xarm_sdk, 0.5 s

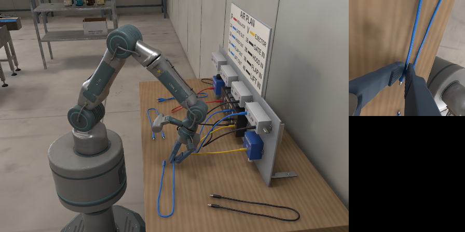R 410 -162 841, -39 0 -92, -92 2 39, 8. Base. Camera 414 -1222 1663, 0 87 -50, 100 -1 -1
arm.set_servo_cartesian([409.7, -161.7, 840.9, 156.9, -0.2, -91.2])
arm.set_gripper_position(75)
base.move(0.0, 0.0, 0.0)

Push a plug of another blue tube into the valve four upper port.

arm.set_servo_cartesian([413.8, -147.7, 907.8, 158.5, -0.2, -104.4])
arm.set_gripper_position(52)
